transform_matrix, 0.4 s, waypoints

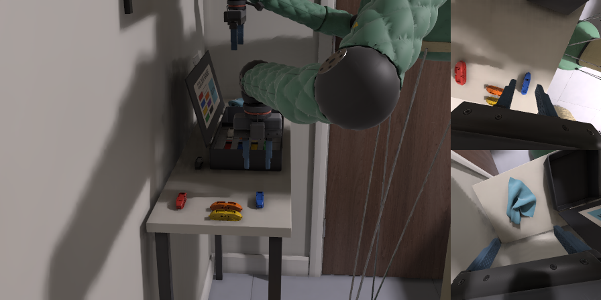R 644 -449 255, 0 0 -100, 0 100 0, 110. L 463 250 91, 1 0 -100, -99 -15 -1, 40. Base. Camera 274 1470 593, 20 -91 -35, -98 -21 -2
right matrix: -1.000 0.000 -0.002 0.644 0.000 1.000 0.002 -0.449 0.002 0.002 -1.000 0.255; gripper: 0.110
left matrix: 0.146 -0.989 0.007 0.463 -0.989 -0.146 0.000 0.250 0.001 -0.007 -1.000 0.091; gripper: 0.040
base: 0.000 0.000 0.000

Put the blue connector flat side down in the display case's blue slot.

right matrix: -1.000 0.000 -0.001 0.644 0.000 1.000 0.001 -0.449 0.001 0.001 -1.000 0.256
left matrix: 0.151 -0.988 0.006 0.452 -0.988 -0.151 -0.001 0.282 0.002 -0.006 -1.000 0.089
